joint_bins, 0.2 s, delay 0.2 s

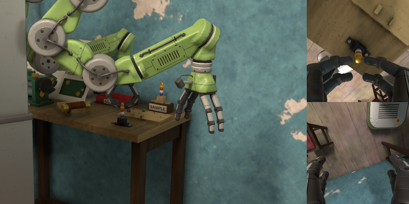R joints 33 -41 84 75 106 164 -17, 347 -370 981, 0 0 -100, 0 100 0, 126, tips 18 -74 147, 18 74 147, -18 74 147, -18 -74 147. L joints -8 -32 72 67 129 136 -75, 426 148 898, 0 0 -100, 85 -52 0, 19, tips 18 18 130, 18 -17 130, -18 -17 131, -18 17 131. Torso joints 760. Base. Camera -628 -1428 1395, 59 77 -24, 80 -60 3

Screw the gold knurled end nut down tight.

128 128 128 128 128 128 128 255 128 128 128 128 128 128 128 128 128 128 128 128 129 142 111 135 120 138 208 38 128 128 128 128 128 128 128 128 128 128 128 128 128 128 128 128
